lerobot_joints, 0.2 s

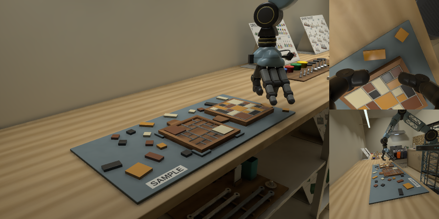R joints 55 42 34 112 -31 41 -131, 582 -265 59, -6 8 -100, -64 77 10, 47, tips 0 -36 158, 30 119 162, 0 34 160, -30 119 162. Torso joints 556. Camera 378 738 376, 50 -79 -35, -85 -52 -3
{"j1.pos": 54.7, "j2.pos": 42.5, "j3.pos": 34.2, "j4.pos": 112.0, "j5.pos": -31.4, "j6.pos": 40.6, "j7.pos": -131.0, "grip.pos": 31, "thumb_x.pos": 0.0, "thumb_y.pos": -36.2, "thumb_z.pos": 157.9, "index_x.pos": 30.3, "index_y.pos": 118.9, "index_z.pos": 162.1, "middle_x.pos": 0.0, "middle_y.pos": 33.7, "middle_z.pos": 160.4, "ring_x.pos": -30.3, "ring_y.pos": 119.2, "ring_z.pos": 161.8, "t1.pos": 556.3}

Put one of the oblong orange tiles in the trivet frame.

{"j1.pos": 56.4, "j2.pos": 44.3, "j3.pos": 34.6, "j4.pos": 110.4, "j5.pos": -33.4, "j6.pos": 42.2, "j7.pos": -136.9, "grip.pos": 31, "thumb_x.pos": 0.0, "thumb_y.pos": -37.1, "thumb_z.pos": 157.9, "index_x.pos": 30.3, "index_y.pos": 122.2, "index_z.pos": 158.8, "middle_x.pos": 0.0, "middle_y.pos": 33.4, "middle_z.pos": 160.3, "ring_x.pos": -30.3, "ring_y.pos": 123.9, "ring_z.pos": 157.3, "t1.pos": 556.4}
